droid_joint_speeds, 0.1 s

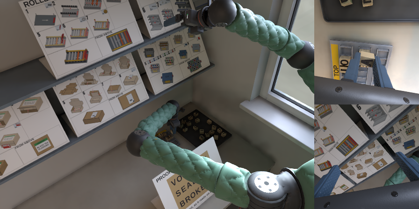R joints 115 -14 -52 80 56 -93 86, 589 440 945, 69 52 -51, 29 -84 -46, 110. L joints 84 51 -107 84 88 -67 -39, 851 427 84, 0 -1 -100, -96 -30 0, 25. Torso joints 871. Base. Camera -373 643 1442, 74 -8 -67, -15 -99 -5

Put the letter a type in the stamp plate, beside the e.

[-0.01, 0.01, 0.00, 0.01, 0.00, 0.00, 0.00, 0.00, -0.07, 0.18, 0.02, 0.00, -0.05, 0.02, 0.19, 1.00, 0.001, 0.000, 0.000, 0.00]
